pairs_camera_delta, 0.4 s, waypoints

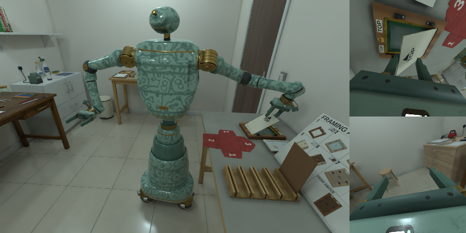R -626 40 1019, -32 48 -82, -95 -15 28, 110. L 614 -2 1036, -28 72 64, -96 -26 -12, 45. Base. Camera 573, 2 -89 -45

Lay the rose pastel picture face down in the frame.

R: position x=+0 y=+0 z=+0 | L: position x=+30 y=+50 z=+24 rotation rx=-0.1 ry=+0.5 rz=-0.5
